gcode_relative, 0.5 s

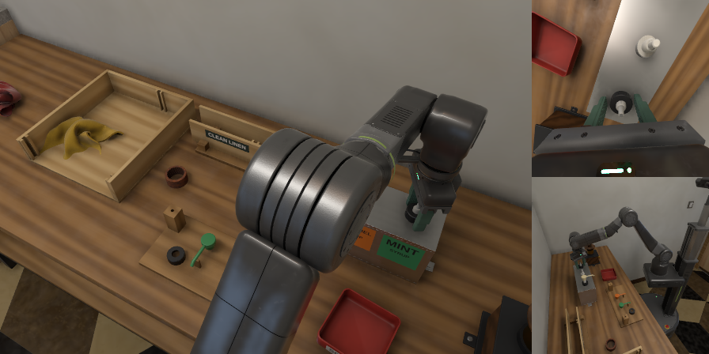R 704 75 155, 0 0 -100, 70 72 0, 48. Camera 184 -73 805, 44 48 -76, 73 -68 -1

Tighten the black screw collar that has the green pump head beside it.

G91 G1 X0.0 Y-0.1 Z0.2 A0.1 B0.0 C15.3 S48.3
